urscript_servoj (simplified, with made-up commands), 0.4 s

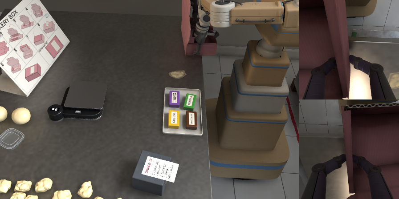R joints 89 30 -109 105 -65 -10 73, 373 -197 36, 7 10 -99, 1 100 10, 3, tips 0 -12 145, 0 7 146. L joints 83 -3 -104 82 -71 -11 88, 368 32 21, 10 -6 -99, -6 100 -6, 2, tips 0 5 143, 0 -14 142. Torso joints 495. Base. Camera 538 1418 1114, 3 -69 -72, -100 -5 2
right: servoj([1.5463, 0.5270, -1.8943, 1.8298, -1.1296, -0.1689, 1.2825])
right: rq_move(249)
right: set_thumb([0.000, -0.012, 0.145])
right: set_index([0.000, 0.007, 0.146])
left: servoj([1.4477, -0.0439, -1.8179, 1.4255, -1.2422, -0.2006, 1.5279])
left: rq_move(250)
left: set_thumb([0.000, 0.005, 0.143])
left: set_index([0.000, -0.014, 0.142])
set_torso([0.495])
set_base([0.000, 0.000, 0.0000])

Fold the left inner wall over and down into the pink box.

right: servoj([1.5413, 0.4840, -1.8839, 1.7982, -1.1289, -0.1610, 1.2957])
right: rq_move(255)
right: set_thumb([0.000, 0.014, 0.131])
right: set_index([0.000, -0.025, 0.125])
left: servoj([1.4488, -0.0189, -1.8166, 1.4283, -1.2349, -0.1921, 1.5058])
left: rq_move(255)
left: set_thumb([0.000, -0.017, 0.131])
left: set_index([0.000, 0.013, 0.129])
set_base([0.000, 0.000, 0.0001])
